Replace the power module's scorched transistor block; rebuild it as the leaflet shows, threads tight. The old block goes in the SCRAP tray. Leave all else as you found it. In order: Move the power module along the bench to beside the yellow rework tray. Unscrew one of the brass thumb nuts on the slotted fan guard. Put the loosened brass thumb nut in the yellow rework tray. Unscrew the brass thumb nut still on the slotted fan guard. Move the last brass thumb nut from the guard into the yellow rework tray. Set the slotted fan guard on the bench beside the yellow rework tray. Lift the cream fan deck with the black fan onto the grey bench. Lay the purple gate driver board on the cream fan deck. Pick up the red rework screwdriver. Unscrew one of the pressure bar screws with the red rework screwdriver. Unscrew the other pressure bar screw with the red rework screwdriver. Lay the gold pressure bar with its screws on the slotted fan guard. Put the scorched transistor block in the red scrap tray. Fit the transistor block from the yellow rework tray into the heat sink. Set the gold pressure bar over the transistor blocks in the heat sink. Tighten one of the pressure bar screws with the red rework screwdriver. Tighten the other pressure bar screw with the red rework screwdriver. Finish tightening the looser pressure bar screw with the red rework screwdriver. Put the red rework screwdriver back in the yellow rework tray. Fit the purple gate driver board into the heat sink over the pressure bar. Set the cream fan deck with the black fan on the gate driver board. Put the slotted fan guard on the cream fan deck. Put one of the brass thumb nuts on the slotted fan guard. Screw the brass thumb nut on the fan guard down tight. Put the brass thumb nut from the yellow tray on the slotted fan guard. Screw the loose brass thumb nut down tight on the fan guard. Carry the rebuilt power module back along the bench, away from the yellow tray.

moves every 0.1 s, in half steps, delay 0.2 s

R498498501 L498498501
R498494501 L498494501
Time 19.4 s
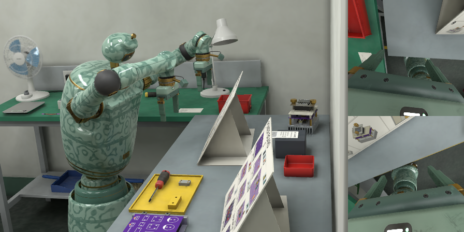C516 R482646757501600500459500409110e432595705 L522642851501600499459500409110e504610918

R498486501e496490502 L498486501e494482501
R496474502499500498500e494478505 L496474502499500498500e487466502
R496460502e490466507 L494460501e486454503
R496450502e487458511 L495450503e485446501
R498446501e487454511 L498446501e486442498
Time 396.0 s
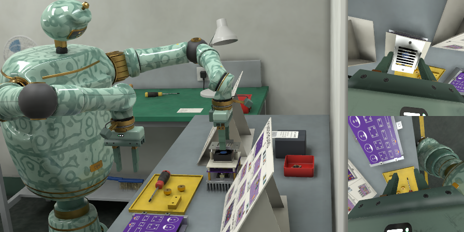C516 R454642615500600500403500526042e412570558 L529649671500600500476500403066e513579740

L498504501
L500508500
L500510500
L500508500e500498500
Le500496500
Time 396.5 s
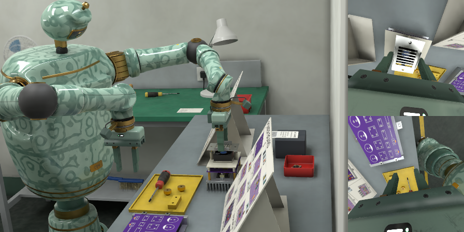C516 R454642615500600500403500526042e412570558 L528650671500600500476500403066e513579740

L500500500
hold
hold
L498506501
L498512501
L498516501
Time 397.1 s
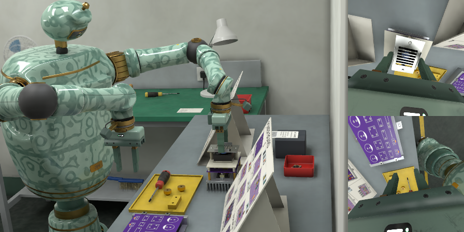C516 R454642615500600500403500526042e412570558 L528651671500600500476500403066e513579740

L498512501
L500506500
L500502500500500500514
hold
hold
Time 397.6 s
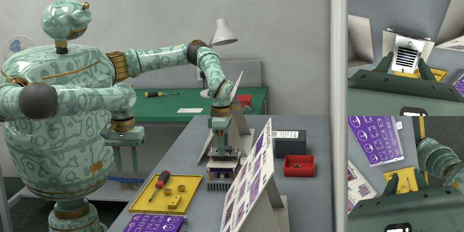C516 R454642615500600500403500526042e412570558 L528654671500600500476500403067e513581739

hold
L498498501
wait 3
R505500478 L497472499
R508500452 L491446495
R513498425 L458446483500496500500
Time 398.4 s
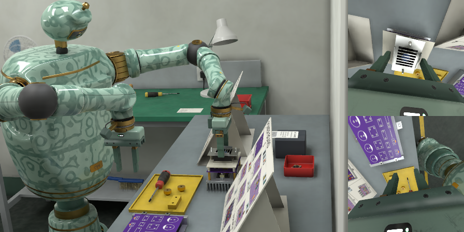C516 R454642615500600500403500525042e412570558 L528654671500600501476501403080e513581739

R514498413 L420466468500494500500
R514500424 L395484458500492500500
R510500446 L383494452500490500460
R505500473 L381498451500488500500
L381502451500488500500
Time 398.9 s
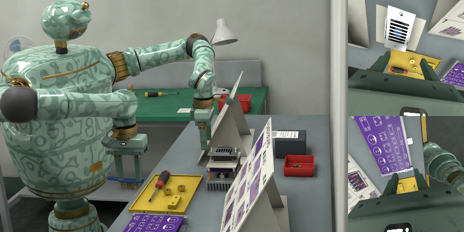C516 R458642596500600500403500526042e403570553 L511645664500600500481500402080e514574736

L384518454498490501500
L395540458498492501500
L426576471499494503500
R500498500 L459606484
L483610497
